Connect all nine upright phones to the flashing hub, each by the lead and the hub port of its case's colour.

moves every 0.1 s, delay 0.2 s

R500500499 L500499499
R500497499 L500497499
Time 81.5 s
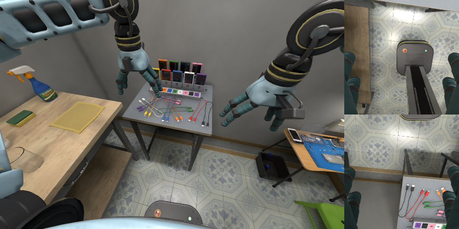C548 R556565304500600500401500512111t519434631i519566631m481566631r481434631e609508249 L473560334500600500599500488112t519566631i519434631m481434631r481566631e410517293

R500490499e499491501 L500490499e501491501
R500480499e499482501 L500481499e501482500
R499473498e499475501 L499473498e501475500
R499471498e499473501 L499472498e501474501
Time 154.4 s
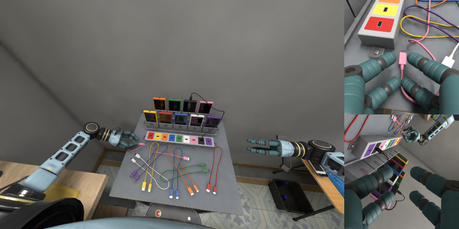C548 R589617310405521522470422445020t519482631i519519631m481518631r481482631e626571232 L447648331583556502503500400012t519514631i519485631m481492630r481507629e394599256

Lm500488501r500513501
L500499499m500496500r500504500
Lm500501500r500499500
L500498499r500497500
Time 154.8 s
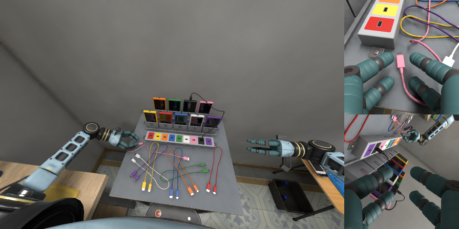C548 R589617310405521522470422445020t519482631i519519631m481518631r481482631e626571232 L447648331583556502503500400020t519518631i519482631m481480631r481521631e394599256

L500494500
L500489500
L501478499
L504469498
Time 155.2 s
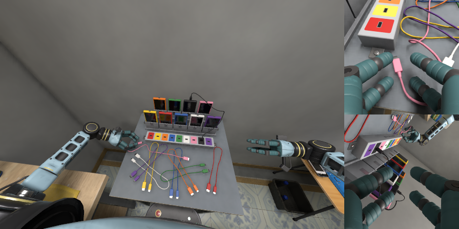C548 R589617310405521522470422445020t519482631i519519631m481518631r481482631e626571232 L448647331583556502503500400020t519518631i519482631m481482631r481518631e393598255

L508465498
L510468498
L509479498
L505489498
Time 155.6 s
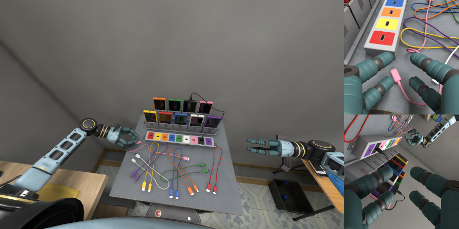C548 R589617310405521522470422445020t519482631i519519631m481518631r481482631e626571232 L449637331583556503503500400020t519518631i519482631m481482631r481518631e390595255

hold
hold
hold
hold
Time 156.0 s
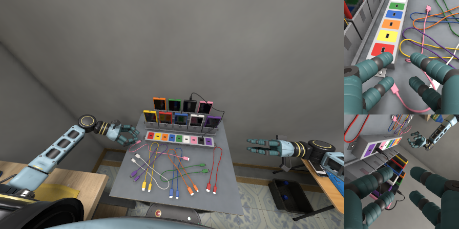C548 R589617310405521522470422445020t519482631i519519631m481518631r481482631e626571232 L451633330583556502503500400020t519518631i519482631m481482631r481518631e390595255

hold
hold
hold
hold
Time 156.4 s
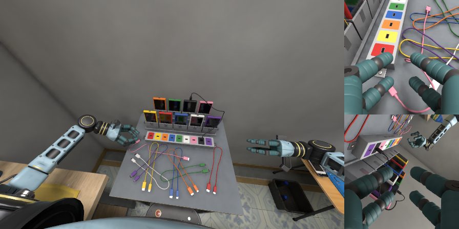C548 R589617310405521522470422445020t519482631i519519631m481518631r481482631e626571232 L451633330583556502503500400020t519518631i519482631m481482631r481518631e390595255

hold
hold
hold
hold
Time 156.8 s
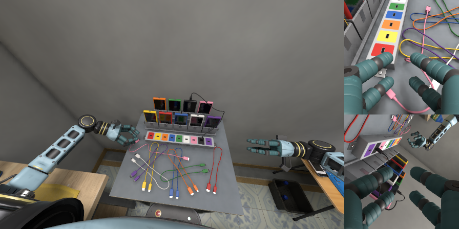C548 R589617310405521522470422445020t519482631i519519631m481518631r481482631e626571232 L451633330583556502503500400020t519518631i519482631m481482631r481518631e390595255

hold
hold
hold
hold
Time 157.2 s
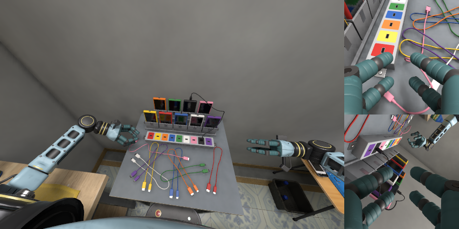C548 R589617310405521522470422445020t519482631i519519631m481518631r481482631e626571232 L451633330583556502503500400020t519518631i519482631m481482631r481518631e390595255

hold
hold
hold
hold
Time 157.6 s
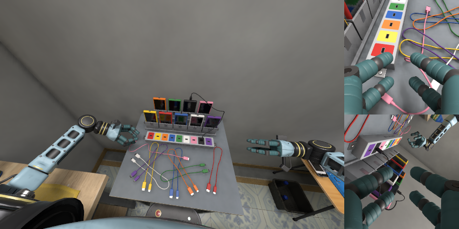C548 R589617310405521522470422445020t519482631i519519631m481518631r481482631e626571232 L451633330583556502503500400020t519518631i519482631m481482631r481518631e390595255

hold
hold
hold
hold
